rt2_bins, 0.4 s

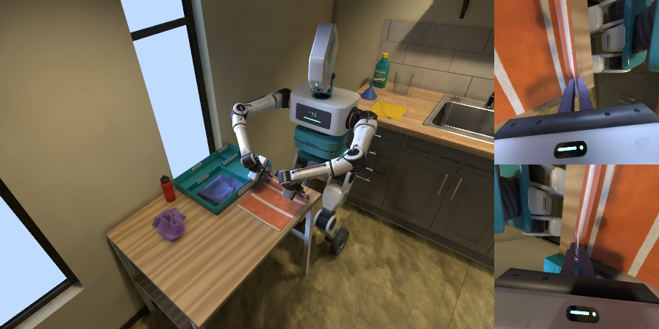R 382 -108 50, -58 0 -82, 82 0 -58, 8. L 383 101 50, -58 -1 -81, -81 0 58, 9. Base. Camera 1356 675 1132, -56 -55 -62, -65 75 -7

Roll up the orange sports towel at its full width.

0 151 128 124 127 153 127 247 151 128 124 128 153 128 243 128 128 128
